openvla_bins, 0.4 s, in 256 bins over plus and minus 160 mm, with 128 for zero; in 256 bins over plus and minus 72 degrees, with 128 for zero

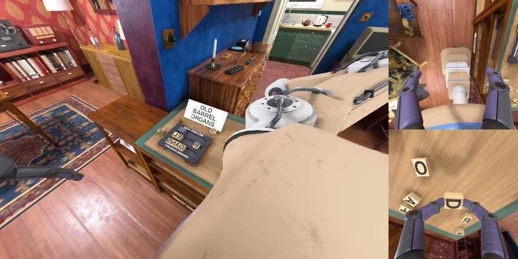R 347 82 656, 21 68 71, -9 -71 70, 31, tips 0 -24 146, 0 24 146. L -297 146 239, 0 71 71, 53 -60 60, 126, tips 0 75 146, 0 -74 147. Base. Head -58 45. Camera 612, 0 -70 -71

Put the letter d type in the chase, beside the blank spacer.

39 104 151 128 77 76 33 128 128 128 128 128 128 128 128 128 128 128 128 255 128 128 128 128 128 128 128 128 128 128 128
